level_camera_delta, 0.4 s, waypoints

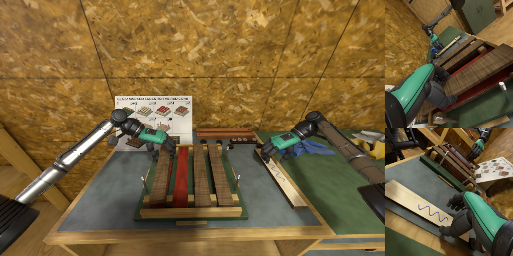R 370 423 418, -5 100 -1, -100 -5 -4, 56, tips 15 11 124, 21 82 126, 4 82 125, -12 83 122, -28 85 109. L -116 374 392, 21 98 1, -98 21 -2, 41, tips 15 -19 124, 20 -75 125, 4 -75 126, -13 -75 121, -28 -71 110. Base. Head 0 26. Camera 872, 0 52 85, 100 0 0

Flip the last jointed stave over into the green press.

R501524497502500499500t500500500i500501500r500501500l500500500 L501506500496504500486t502457483i500524493m500514496r501506499l500500500
